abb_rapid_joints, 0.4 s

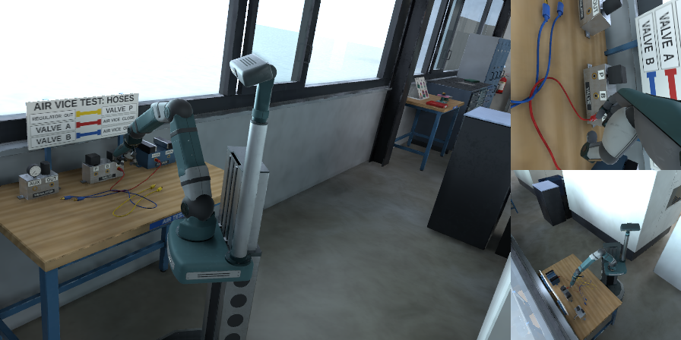R joints 66 25 99 19 -51, 294 -557 95, -36 -35 -86, 88 -43 -18, 16, tips 17 25 106, 17 69 108, 7 43 74. Torso joints 544. Base. Camera 319 1305 861, -30 -88 -36, -95 27 15
MoveAbsJ [65.6,24.7,99.2,19.3,-51.4], vmax, fine, tool0;
g_MoveTo 16.0;
Set_thumb [16.9,25.0,106.2];
Set_index [17.2,68.9,107.8];
Set_middle [6.5,43.1,74.4];
Set_torso [543.7];
Set_base [0.0,0.0,0.0];

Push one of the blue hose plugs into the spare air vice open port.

MoveAbsJ [62.3,22.0,105.6,13.5,-31.3], vmax, fine, tool0;
g_MoveTo 16.2;
Set_thumb [17.5,24.3,106.4];
Set_index [17.2,68.9,107.9];
Set_middle [6.6,43.1,74.5];
Set_base [0.1,0.0,0.0];
